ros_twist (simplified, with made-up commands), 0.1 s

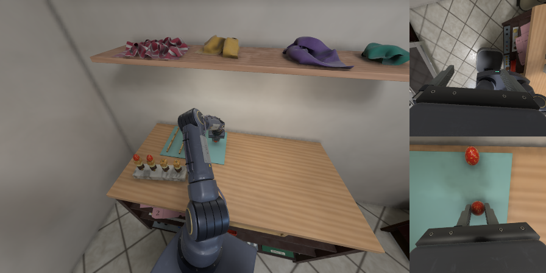R 254 -778 844, 13 -32 -94, -93 -38 0, 31. L 370 245 1285, 0 0 -100, 0 -100 0, 110. Base. Head -64 43. Camera 8 -77 1577, 32 -65 -69, -90 -44 0

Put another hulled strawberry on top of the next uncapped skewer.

right_twist: {linear: {x: 0.069, y: 0.157, z: 0.125}, angular: {x: 0.00, y: 0.00, z: 0.00}}
right_gripper: {position: 0.030}
left_twist: {linear: {x: 0.000, y: 0.000, z: 0.000}, angular: {x: 0.00, y: 0.00, z: 0.00}}
left_gripper: {position: 0.110}
cmd_vel: {linear: {x: 0.000, y: 0.000}, angular: {z: 0.00}}
head: {pan: 0.00, tilt: 0.00}
